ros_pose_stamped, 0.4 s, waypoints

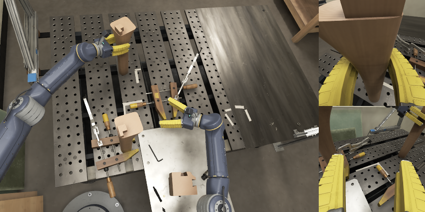R 732 -161 279, -3 95 -31, 100 3 0, 104. L 1001 185 297, 83 -47 -30, -47 -88 7, 61. Camera 343 -154 1198, 41 3 -91, 37 -92 14
right_pose: {position: {x: 0.7321, y: -0.1607, z: 0.2786}, orientation: {x: -0.563, y: -0.582, z: -0.407, w: 0.423}}
right_gripper: {position: 0.1039}
left_pose: {position: {x: 1.0009, y: 0.1846, z: 0.2973}, orientation: {x: 0.787, y: -0.175, z: 0.567, w: 0.170}}
left_gripper: {position: 0.0614}

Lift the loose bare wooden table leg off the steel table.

right_pose: {position: {x: 0.7319, y: -0.1606, z: 0.2788}, orientation: {x: -0.563, y: -0.582, z: -0.407, w: 0.422}}
right_gripper: {position: 0.1037}
left_pose: {position: {x: 1.0001, y: 0.1842, z: 0.3163}, orientation: {x: 0.784, y: -0.176, z: 0.571, w: 0.168}}
left_gripper: {position: 0.0400}
